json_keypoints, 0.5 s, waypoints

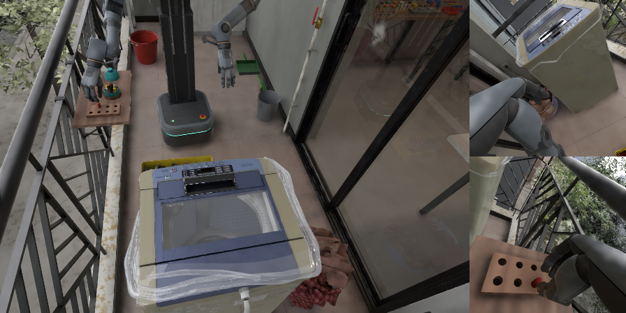R 591 -481 891, 6 -4 -100, 85 -52 7, 17, tips 16 30 123, 25 64 125, 6 63 124, -13 40 67. L 620 116 946, 0 0 -100, -100 0 0, 96, tips 17 13 122, 29 -106 123, 6 -107 125, -18 -107 121. Base. Camera 1742 -236 1770, -58 25 -77, 29 95 9
{"right": {"points": [584.7, -476.6, 1010.6, 575.8, -471.3, 889.7, 606.9, -490.3, 892.1], "thumb": [16.2, 30.4, 123.1], "index": [25.0, 63.6, 124.7], "middle": [5.6, 63.2, 124.3], "ring": [-13.1, 40.0, 66.9]}, "left": {"points": [620.5, 115.7, 1065.6, 562.5, 115.7, 945.7, 678.5, 115.8, 945.6], "thumb": [16.9, 12.6, 122.0], "index": [29.1, -106.0, 123.5], "middle": [5.6, -106.9, 124.6], "ring": [-18.0, -107.0, 121.0]}, "base": [0.0, 0.0, 0.000]}

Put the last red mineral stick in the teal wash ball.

{"right": {"points": [587.2, -479.6, 983.2, 579.1, -474.6, 862.2, 609.9, -493.5, 864.8], "thumb": [16.3, 29.9, 123.2], "index": [24.7, 63.3, 124.7], "middle": [5.6, 63.0, 124.2], "ring": [-13.2, 40.0, 67.0]}, "left": {"points": [620.0, 115.8, 1065.9, 562.0, 115.8, 946.0, 678.0, 115.9, 945.9]}}
